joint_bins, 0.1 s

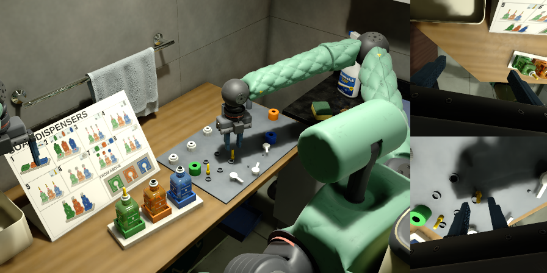R joints 114 46 -106 126 -76 81 -87, 596 -127 893, 0 0 -100, -28 -96 0, 32. L joints 137 76 -106 105 -71 115 -148, 598 557 1138, 0 0 -100, 0 -100 0, 110. Torso joints 462. Camera -268 643 1776, 64 -48 -59, -60 -80 -1

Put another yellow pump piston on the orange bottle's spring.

126 128 127 128 126 127 129 75 128 128 128 128 128 128 128 255 128
